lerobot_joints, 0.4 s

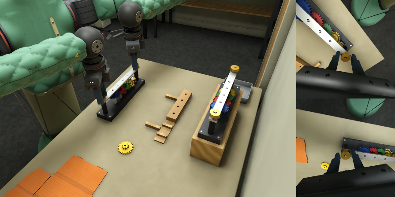R joints 104 36 -93 127 102 -88 52, 558 -28 100, 1 0 -100, -63 78 -1, 35. L joints 102 58 -89 140 103 -92 -48, 493 190 100, 0 0 -100, -76 65 0, 35. Torso joints 465. Camera 1104 -322 606, -55 52 -66, 71 70 -5
{"right_j1.pos": 104.3, "right_j2.pos": 35.7, "right_j3.pos": -92.8, "right_j4.pos": 127.0, "right_j5.pos": 101.7, "right_j6.pos": -87.6, "right_j7.pos": 51.6, "right_grip.pos": 32, "left_j1.pos": 102.3, "left_j2.pos": 57.5, "left_j3.pos": -88.9, "left_j4.pos": 139.8, "left_j5.pos": 102.8, "left_j6.pos": -92.2, "left_j7.pos": -47.7, "left_grip.pos": 32, "t1.pos": 465.4}

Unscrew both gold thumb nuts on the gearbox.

{"right_j1.pos": 107.4, "right_j2.pos": 35.5, "right_j3.pos": -96.3, "right_j4.pos": 126.8, "right_j5.pos": 103.3, "right_j6.pos": -84.8, "right_j7.pos": 102.0, "right_grip.pos": 32, "left_j1.pos": 99.6, "left_j2.pos": 57.5, "left_j3.pos": -86.1, "left_j4.pos": 139.9, "left_j5.pos": 102.1, "left_j6.pos": -93.7, "left_j7.pos": -98.6, "left_grip.pos": 32, "t1.pos": 466.5}
